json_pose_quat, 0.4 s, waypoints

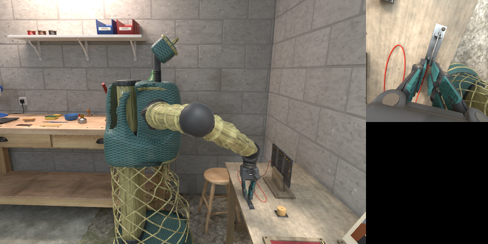R 547 -355 724, 1 0 -100, -100 0 -1, 15. Base. Camera 265 -1426 1326, -4 98 -22, 100 4 0
{"arm": {"position": [0.547, -0.355, 0.724], "rotation": [0.004, -0.708, 0.706, -0.001], "gripper": 0.015}, "base": [0.000, 0.000, 0.000]}

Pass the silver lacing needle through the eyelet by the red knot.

{"arm": {"rotation": [0.004, -0.709, 0.706, -0.002], "gripper": 0.008}}
